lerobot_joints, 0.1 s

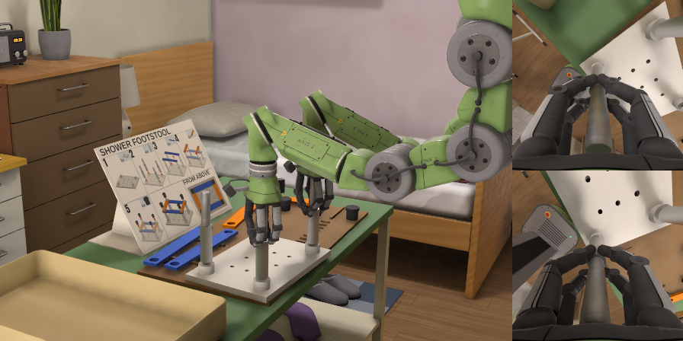R joints -1 -12 37 91 113 157 153, 442 -189 137, 0 0 -100, 77 -63 0, 1, tips 19 -9 145, 18 8 145, -18 8 146, -18 -4 147. L joints -19 -2 56 51 49 -133 -165, 511 47 141, 0 0 -100, 60 -80 0, 0, tips 20 6 145, 18 -6 146, -18 -6 145, -18 8 146. Torso joints 822. Base. Camera 141 1481 741, 25 -93 -29, -97 -26 1
{"right_j1.pos": -1.3, "right_j2.pos": -12.0, "right_j3.pos": 37.4, "right_j4.pos": 90.7, "right_j5.pos": 112.6, "right_j6.pos": 156.7, "right_j7.pos": 153.1, "right_grip.pos": 1, "right_thumb_x.pos": 19.1, "right_thumb_y.pos": -9.3, "right_thumb_z.pos": 145.4, "right_index_x.pos": 18.4, "right_index_y.pos": 7.6, "right_index_z.pos": 145.3, "right_middle_x.pos": -18.4, "right_middle_y.pos": 7.6, "right_middle_z.pos": 146.3, "right_ring_x.pos": -18.4, "right_ring_y.pos": -3.6, "right_ring_z.pos": 146.5, "left_j1.pos": -19.4, "left_j2.pos": -1.9, "left_j3.pos": 55.7, "left_j4.pos": 51.2, "left_j5.pos": 48.8, "left_j6.pos": -132.8, "left_j7.pos": -165.1, "left_grip.pos": 0, "left_thumb_x.pos": 19.6, "left_thumb_y.pos": 5.5, "left_thumb_z.pos": 145.4, "left_index_x.pos": 18.4, "left_index_y.pos": -6.4, "left_index_z.pos": 146.0, "left_middle_x.pos": -18.4, "left_middle_y.pos": -6.3, "left_middle_z.pos": 145.2, "left_ring_x.pos": -18.4, "left_ring_y.pos": 7.6, "left_ring_z.pos": 145.7, "t1.pos": 822.1, "forward.pos": 0.0, "left.pos": 0.0, "turn_left.pos": 0.0}

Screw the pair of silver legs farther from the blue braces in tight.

{"right_j1.pos": -1.3, "right_j2.pos": -11.8, "right_j3.pos": 37.3, "right_j4.pos": 90.6, "right_j5.pos": 112.8, "right_j6.pos": 156.5, "right_j7.pos": 153.0, "right_grip.pos": 0, "right_thumb_x.pos": 18.2, "right_thumb_y.pos": -4.9, "right_thumb_z.pos": 144.1, "right_index_x.pos": 18.4, "right_index_y.pos": 0.7, "right_index_z.pos": 142.3, "right_middle_x.pos": -18.4, "right_middle_y.pos": -3.3, "right_middle_z.pos": 142.3, "right_ring_x.pos": -18.4, "right_ring_y.pos": 7.6, "right_ring_z.pos": 141.5, "left_j1.pos": -19.4, "left_j2.pos": -1.7, "left_j3.pos": 55.5, "left_j4.pos": 51.0, "left_j5.pos": 48.7, "left_j6.pos": -132.7, "left_j7.pos": -165.2, "left_grip.pos": 0, "left_thumb_x.pos": 18.6, "left_thumb_y.pos": 0.4, "left_thumb_z.pos": 143.1, "left_index_x.pos": 18.4, "left_index_y.pos": 3.2, "left_index_z.pos": 141.9, "left_middle_x.pos": -18.4, "left_middle_y.pos": 1.9, "left_middle_z.pos": 141.5, "left_ring_x.pos": -18.4, "left_ring_y.pos": -1.5, "left_ring_z.pos": 141.6, "t1.pos": 822.1, "forward.pos": 0.0, "left.pos": 0.1, "turn_left.pos": 0.0}
